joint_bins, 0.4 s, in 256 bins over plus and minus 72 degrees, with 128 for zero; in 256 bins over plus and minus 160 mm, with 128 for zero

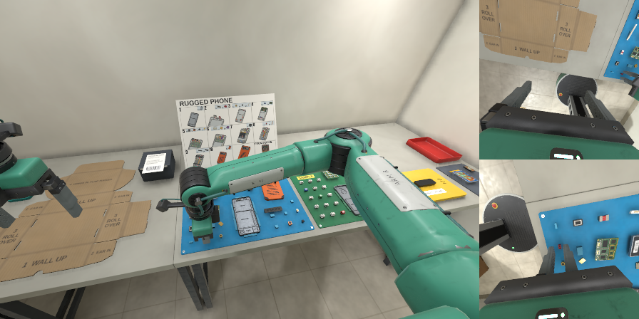R joints 85 17 -96 111 -97 84 5, 448 25 30, -1 0 -100, 100 1 -1, 18. L joints 104 69 -82 125 -74 104 -122, 432 324 236, 0 0 -100, 0 -100 0, 110. Torso joints 604. Base. Camera 139 -15 554, 77 -15 -62, -19 -98 0

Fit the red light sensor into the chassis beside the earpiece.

128 128 128 128 128 128 128 42 128 128 128 128 128 128 128 255 128 128 128 128
